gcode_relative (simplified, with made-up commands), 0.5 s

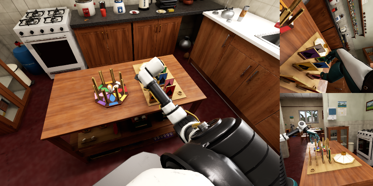R 478 -477 1001, -8 -42 -90, 94 -33 7, 38, tips 15 20 125, 24 74 126, 6 74 126, -10 40 66, -21 39 59. Base. Head -35 50. Camera 54 -49 1542, 52 -37 -77, -58 -82 0

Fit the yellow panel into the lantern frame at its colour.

G91 G1 X1.1 Y-2.2 Z-24.8 A0.0 B0.0 C0.0 S27.4
M100 (thumb) -0.1 5.1 -0.3
M100 (index) 0.0 -5.9 0.0
M100 (middle) 0.0 -6.0 0.0
